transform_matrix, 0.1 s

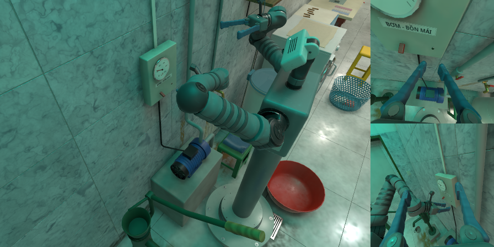R 353 -58 1432, 58 81 -7, 80 -58 -12, 124. L 499 96 1140, 77 -9 -63, -12 -99 0, 33. Camera 20 946 1919, 32 -61 -73, -86 -50 3
right matrix: 0.137 0.805 0.578 0.353 -0.014 -0.582 0.813 -0.058 0.990 -0.120 -0.069 1.432; gripper: 0.124
left matrix: 0.622 -0.120 0.774 0.499 -0.074 -0.993 -0.095 0.096 0.779 0.001 -0.627 1.140; gripper: 0.033

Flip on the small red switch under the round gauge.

right matrix: 0.138 0.804 0.579 0.353 -0.013 -0.583 0.813 -0.058 0.990 -0.119 -0.070 1.432
left matrix: 0.623 -0.116 0.773 0.500 -0.074 -0.993 -0.090 0.154 0.779 -0.001 -0.628 1.167
